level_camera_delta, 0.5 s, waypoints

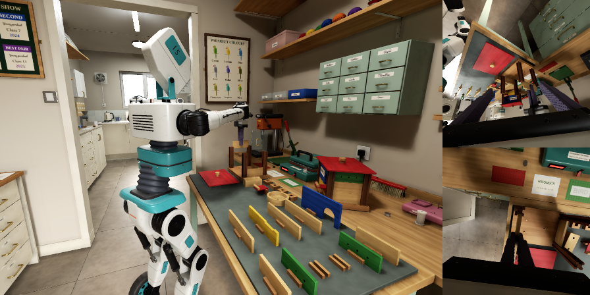R 136 251 1377, 1 100 0, 34 0 -94, 8. L -131 146 1418, 66 68 -31, 42 0 91, 128. Base. Camera 1240, 0 20 98, 100 0 0

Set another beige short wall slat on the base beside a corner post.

R500576500500500500492 L500500500 B500500500
